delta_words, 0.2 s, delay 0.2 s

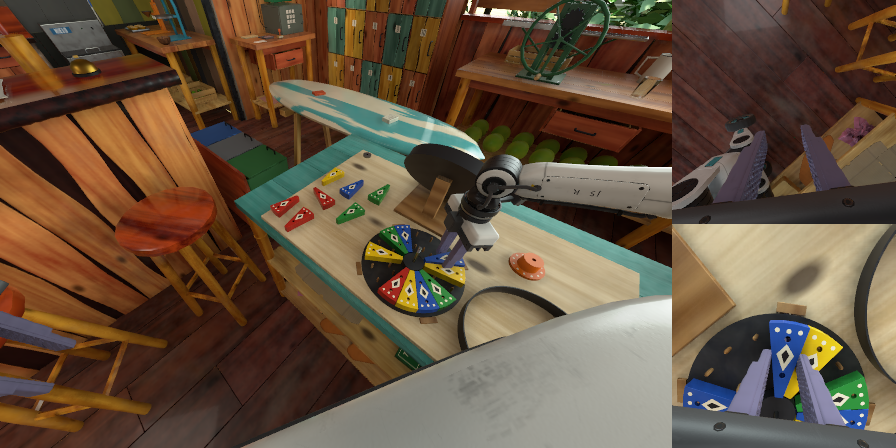R 288 502 325, 0 100 0, 5 0 -100, 34. L -413 375 59, 0 100 0, -19 0 98, 45. Base. Head -18 49. Camera 558, 0 75 66, 100 0 0

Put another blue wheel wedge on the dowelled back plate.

R left 1 up 7 near 1 tipaway 0 open 11 B500500500
